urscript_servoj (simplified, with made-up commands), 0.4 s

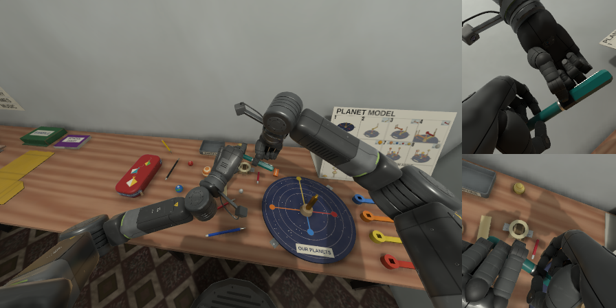R joints 82 19 -64 98 62 -102 87, 494 -10 163, -30 25 -92, 91 -22 -36, 4, tips 18 33 106, 18 60 109, 6 43 72, -10 40 64, -21 40 58. L joints 42 36 -62 124 -39 -51 71, 523 39 174, 84 -23 -48, -42 26 -87, 2, tips 18 -34 106, 19 -58 108, 6 -44 64, -9 -41 58, -21 -40 52. Torso joints 215. Head 9 38. Camera 138 13 554, 70 12 -70, 15 -99 -2
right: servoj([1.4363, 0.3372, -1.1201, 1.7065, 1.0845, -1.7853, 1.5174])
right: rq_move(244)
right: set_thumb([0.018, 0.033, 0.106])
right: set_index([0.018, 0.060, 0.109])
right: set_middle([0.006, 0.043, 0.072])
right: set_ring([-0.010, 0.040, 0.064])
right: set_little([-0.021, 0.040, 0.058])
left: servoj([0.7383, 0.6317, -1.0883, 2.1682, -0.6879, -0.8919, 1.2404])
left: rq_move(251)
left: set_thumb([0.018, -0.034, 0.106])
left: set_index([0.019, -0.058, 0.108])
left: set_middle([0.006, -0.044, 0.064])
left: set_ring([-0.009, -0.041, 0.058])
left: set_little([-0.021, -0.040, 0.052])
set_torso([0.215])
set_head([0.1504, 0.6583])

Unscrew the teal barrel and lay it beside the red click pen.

right: servoj([1.4833, 0.3498, -1.2641, 1.8920, 0.8455, -1.7991, 1.6809])
right: rq_move(255)
right: set_thumb([0.018, 0.038, 0.104])
right: set_index([0.019, 0.052, 0.105])
right: set_middle([0.006, 0.043, 0.070])
right: set_ring([-0.010, 0.041, 0.062])
right: set_little([-0.021, 0.040, 0.057])
left: servoj([0.9251, 0.5972, -1.0959, 2.2265, -0.1720, -1.1750, 0.9878])
left: rq_move(255)
left: set_thumb([0.020, -0.056, 0.092])
left: set_index([0.024, -0.035, 0.090])
left: set_middle([0.006, -0.045, 0.063])
left: set_ring([-0.010, -0.042, 0.057])
